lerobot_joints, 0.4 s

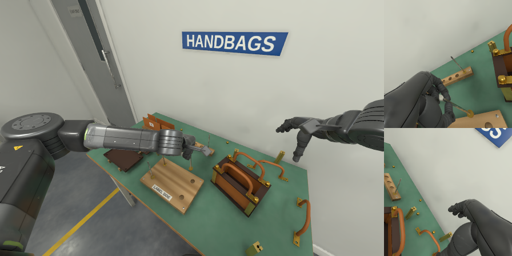R joints 118 80 -98 131 -112 72 -126, 422 -307 1104, 17 0 -98, 98 0 17, 96, tips 15 -12 123, 21 106 124, 4 106 125, -13 107 122, -28 104 102. L joints 96 31 -101 116 46 -69 82, 472 29 972, 10 -3 -99, -96 26 -11, 0, tips 17 -36 106, 19 -52 108, 6 -45 63, -10 -43 56, -22 -42 51. Torso joints 305. Base. Camera 95 2 1409, 79 4 -61, 4 -100 0
{"right_j1.pos": 118.5, "right_j2.pos": 80.2, "right_j3.pos": -97.7, "right_j4.pos": 131.0, "right_j5.pos": -111.5, "right_j6.pos": 71.7, "right_j7.pos": -125.5, "right_grip.pos": 100, "right_thumb_x.pos": 15.0, "right_thumb_y.pos": -12.0, "right_thumb_z.pos": 123.1, "right_index_x.pos": 21.1, "right_index_y.pos": 105.6, "right_index_z.pos": 124.2, "right_middle_x.pos": 3.9, "right_middle_y.pos": 106.3, "right_middle_z.pos": 125.3, "right_ring_x.pos": -12.5, "right_ring_y.pos": 106.7, "right_ring_z.pos": 121.6, "right_little_x.pos": -28.1, "right_little_y.pos": 104.4, "right_little_z.pos": 102.2, "left_j1.pos": 96.3, "left_j2.pos": 30.8, "left_j3.pos": -100.8, "left_j4.pos": 116.5, "left_j5.pos": 46.3, "left_j6.pos": -69.4, "left_j7.pos": 82.1, "left_grip.pos": 0, "left_thumb_x.pos": 17.4, "left_thumb_y.pos": -36.3, "left_thumb_z.pos": 106.4, "left_index_x.pos": 19.5, "left_index_y.pos": -52.4, "left_index_z.pos": 108.3, "left_middle_x.pos": 6.3, "left_middle_y.pos": -44.9, "left_middle_z.pos": 62.7, "left_ring_x.pos": -9.8, "left_ring_y.pos": -42.5, "left_ring_z.pos": 55.6, "left_little_x.pos": -22.0, "left_little_y.pos": -42.2, "left_little_z.pos": 50.6, "t1.pos": 304.6, "forward.pos": 0.0, "left.pos": 0.0, "turn_left.pos": 0.0}

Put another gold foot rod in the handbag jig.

{"right_j1.pos": 121.5, "right_j2.pos": 80.1, "right_j3.pos": -100.9, "right_j4.pos": 131.0, "right_j5.pos": -111.3, "right_j6.pos": 71.2, "right_j7.pos": -125.4, "right_grip.pos": 100, "right_thumb_x.pos": 14.9, "right_thumb_y.pos": -12.0, "right_thumb_z.pos": 123.1, "right_index_x.pos": 21.1, "right_index_y.pos": 105.6, "right_index_z.pos": 124.3, "right_middle_x.pos": 3.9, "right_middle_y.pos": 106.3, "right_middle_z.pos": 125.3, "right_ring_x.pos": -12.6, "right_ring_y.pos": 106.7, "right_ring_z.pos": 121.6, "right_little_x.pos": -28.2, "right_little_y.pos": 104.3, "right_little_z.pos": 102.2, "left_j1.pos": 95.1, "left_j2.pos": 35.5, "left_j3.pos": -104.0, "left_j4.pos": 133.3, "left_j5.pos": 39.7, "left_j6.pos": -77.2, "left_j7.pos": 92.3, "left_grip.pos": 0, "left_thumb_x.pos": 18.2, "left_thumb_y.pos": -41.1, "left_thumb_z.pos": 104.1, "left_index_x.pos": 20.2, "left_index_y.pos": -47.4, "left_index_z.pos": 105.3, "left_middle_x.pos": 6.3, "left_middle_y.pos": -44.8, "left_middle_z.pos": 63.2, "left_ring_x.pos": -10.0, "left_ring_y.pos": -42.3, "left_ring_z.pos": 56.2, "left_little_x.pos": -21.5, "left_little_y.pos": -41.9, "left_little_z.pos": 51.2, "t1.pos": 304.1, "forward.pos": 0.0, "left.pos": 0.0, "turn_left.pos": 0.0}
